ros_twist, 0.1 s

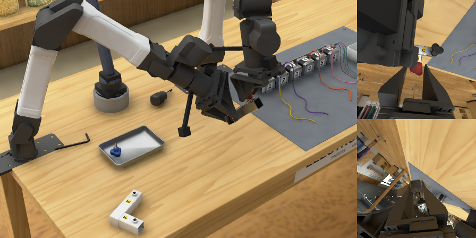R 353 136 99, 41 71 -58, -68 -17 -71, 25. L 350 184 152, 24 5 -97, -17 98 1, 40. Camera 1216 -700 986, -63 49 -60, 60 80 2

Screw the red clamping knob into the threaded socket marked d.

right_twist: {linear: {x: 0.000, y: 0.000, z: 0.000}, angular: {x: 0.00, y: 0.00, z: 0.00}}
right_gripper: {position: 0.015}
left_twist: {linear: {x: 0.005, y: -0.003, z: -0.002}, angular: {x: -1.33, y: -0.27, z: 1.44}}
left_gripper: {position: 0.040}
